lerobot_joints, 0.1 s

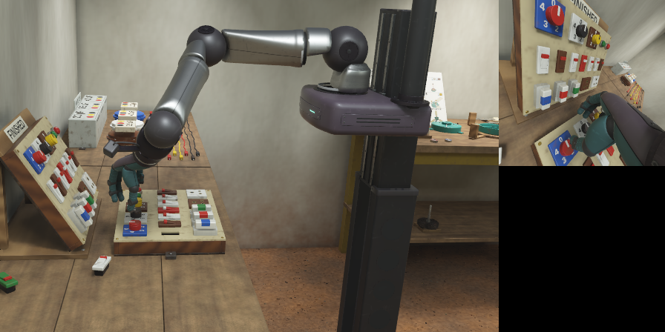R joints 8 92 65 78 61 -94 -46, 602 145 107, 5 -8 -100, 52 -85 10, 42, tips 15 18 124, 23 76 125, 7 75 125, -10 41 66, -22 39 60. Torso joints 849. Base. Camera 549 1355 559, -18 -94 -28, -98 17 6
{"j1.pos": 7.9, "j2.pos": 92.2, "j3.pos": 65.0, "j4.pos": 77.5, "j5.pos": 61.1, "j6.pos": -93.8, "j7.pos": -46.1, "grip.pos": 44, "thumb_x.pos": 15.3, "thumb_y.pos": 18.3, "thumb_z.pos": 124.3, "index_x.pos": 23.4, "index_y.pos": 75.7, "index_z.pos": 125.2, "middle_x.pos": 6.6, "middle_y.pos": 75.5, "middle_z.pos": 125.0, "ring_x.pos": -9.8, "ring_y.pos": 40.6, "ring_z.pos": 65.6, "little_x.pos": -21.6, "little_y.pos": 38.6, "little_z.pos": 59.8, "t1.pos": 848.7, "forward.pos": 0.0, "left.pos": 0.0, "turn_left.pos": 0.0}

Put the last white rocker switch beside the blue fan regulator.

{"j1.pos": 4.7, "j2.pos": 91.9, "j3.pos": 65.0, "j4.pos": 75.8, "j5.pos": 58.7, "j6.pos": -87.4, "j7.pos": -54.3, "grip.pos": 44, "thumb_x.pos": 15.1, "thumb_y.pos": 18.0, "thumb_z.pos": 124.3, "index_x.pos": 23.3, "index_y.pos": 75.8, "index_z.pos": 125.2, "middle_x.pos": 6.6, "middle_y.pos": 75.5, "middle_z.pos": 124.9, "ring_x.pos": -9.9, "ring_y.pos": 40.7, "ring_z.pos": 65.0, "little_x.pos": -21.4, "little_y.pos": 38.6, "little_z.pos": 59.8, "t1.pos": 849.7, "forward.pos": 0.0, "left.pos": 0.0, "turn_left.pos": 0.0}
